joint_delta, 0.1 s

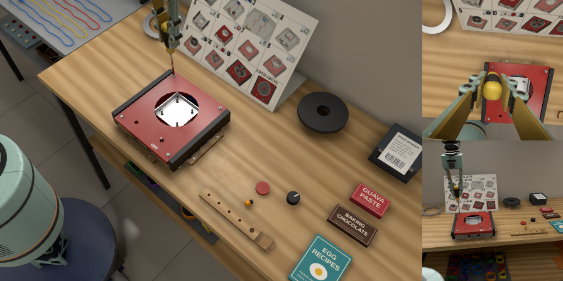R joints 65 18 115 0 47 168, 295 -562 219, 0 0 -100, -80 -60 0, 30. Torso joints 75. Base. Camera -534 -585 947, 54 -6 -84, -12 -99 0

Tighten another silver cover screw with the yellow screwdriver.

R500499498500503361490 B500500500
